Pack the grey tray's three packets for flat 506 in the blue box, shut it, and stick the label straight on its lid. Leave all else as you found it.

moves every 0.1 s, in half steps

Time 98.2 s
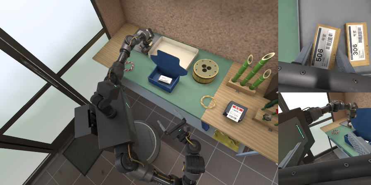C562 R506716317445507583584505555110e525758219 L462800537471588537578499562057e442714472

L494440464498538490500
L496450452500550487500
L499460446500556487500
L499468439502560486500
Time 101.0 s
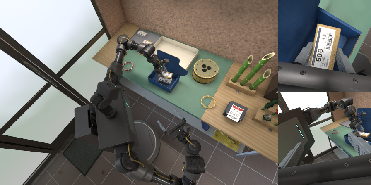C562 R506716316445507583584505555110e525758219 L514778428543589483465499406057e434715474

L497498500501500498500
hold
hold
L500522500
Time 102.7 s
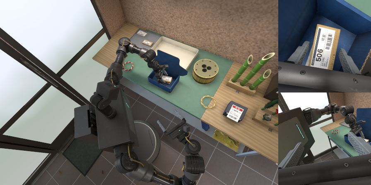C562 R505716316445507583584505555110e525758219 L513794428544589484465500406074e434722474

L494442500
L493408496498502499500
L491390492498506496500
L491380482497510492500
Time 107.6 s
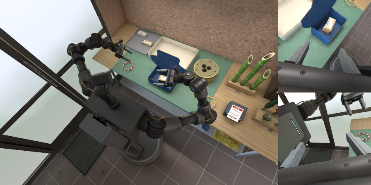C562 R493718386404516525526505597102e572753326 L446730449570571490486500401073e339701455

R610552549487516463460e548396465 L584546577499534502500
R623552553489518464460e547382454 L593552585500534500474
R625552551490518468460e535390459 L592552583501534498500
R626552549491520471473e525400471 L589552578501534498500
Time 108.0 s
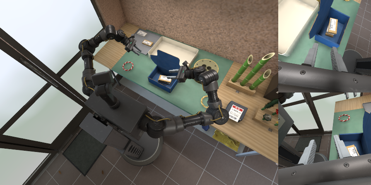C562 R519730398416542534539505592037e581732318 L465741467564571471460499409033e361703462

R626552549491520474500e514410483 L582552567503534497500
R628552551492518475500e506418500 L572550545503530497500
R625552551492518475500e501424514 L557542522501522498500
R620552550491518474500e494428529 L533526507501512498500
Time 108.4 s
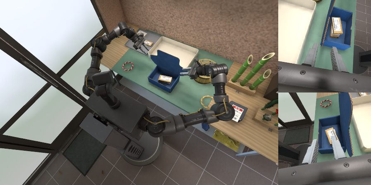C562 R541739407427555540549503587032e583715318 L478750475558571460444499417033e385702464

R613552549489516472500e488432545
R586552547488512474500e482444555
R556550542490508478500e483462551
R529534527493504486500
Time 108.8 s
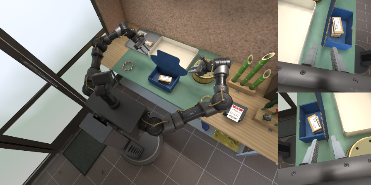C562 R561750416441570541557501582032e580704327 L479751475558570459442500418033e388702464

R511514512
L501500498
hold
hold
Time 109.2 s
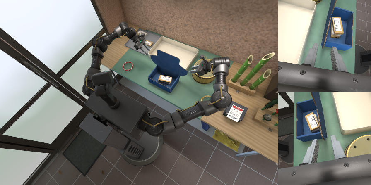C562 R561751417442571540557500582032e579703329 L479751475558571459442500418033e388702464

hold
hold
R499500502
R496500502
hold
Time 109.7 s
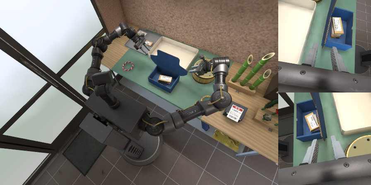C562 R561751417442571540557500582032e579703329 L479751475558571459442500418033e388702464

hold
R500500500
hold
R493506502 L504506495
R479518506500502500500 L513518488500502500500
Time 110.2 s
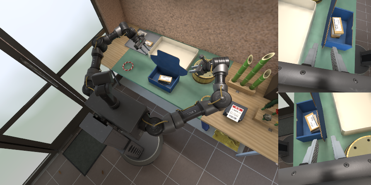C562 R560752418442571540557500582032e579703329 L480752475558571459443500418033e388702464

R468532512 L522532480
R466540518 L529540475
R465542523 L532542475
R462542526 L534542476
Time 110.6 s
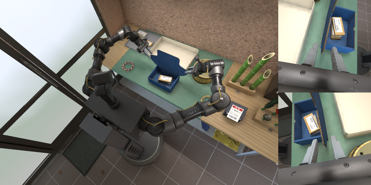C562 R555758420442571541558500581032e579709330 L484758471558571459442500419033e391708464

R466536524 L529538478
R476530516 L524530481
R485520508 L516518487
hold
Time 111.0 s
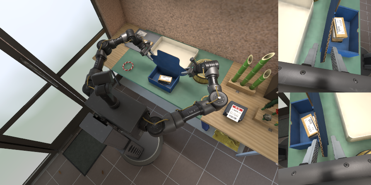C562 R548766425442571541558500581032e578713333 L490765467558571459442500419033e394712464

R499500502
hold
R500500500500500500497 L500500500500500500497
R500500500 L500500500
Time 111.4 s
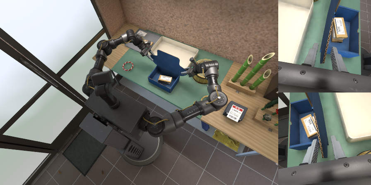C562 R548766425442571541558500581032e578714333 L490765466558571459442500419033e394712464

hold
R498500499500500500497 L498500499500500500497
L498500499500500500497
R500500500500500500497 L500500500500500500497
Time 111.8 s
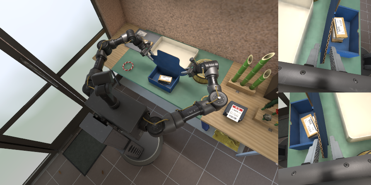C562 R548766425442571541558500581026e578714333 L490766466558571459442500419027e394712464

L500498500500500500497
R500500500500500500497 L500498500500500500497
L500500500500500500497
R498498499500500500497 L500500500500500500497
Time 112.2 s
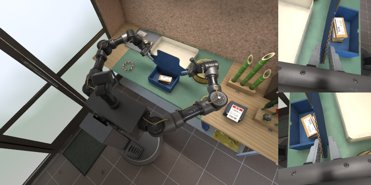C562 R548766425442571541558500581020e578714333 L490765466558571459442500419021e394712464

L500500500500500500497
R500500500500500500497 L500500500500500500497
L500500500500500500497
R500500500500500500497 L500500500500500500497
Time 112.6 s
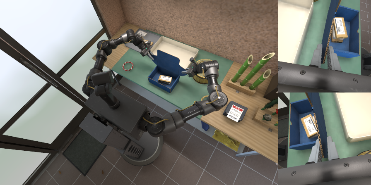C562 R548766425442571541558500581014e578714333 L490766467558571459442500419015e395712464

L498500499500500500497
R500498500500500500497 L498500499500500500497
hold
R500500500500500500497 L500498500500500500497
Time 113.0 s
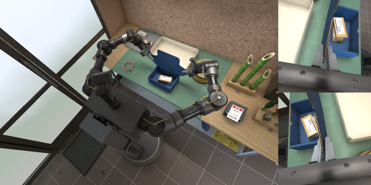C562 R548765425442571541558500581006e578714334 L490766466558571459442500419009e394712464

hold
L500498500500500500497
hold
hold
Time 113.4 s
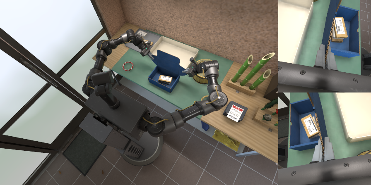C562 R548765425442571541558500581003e578714334 L490766466558571459442500419003e394712464

R500500500501502498507 L500500500500500500507
hold
R500500500500500500500
hold
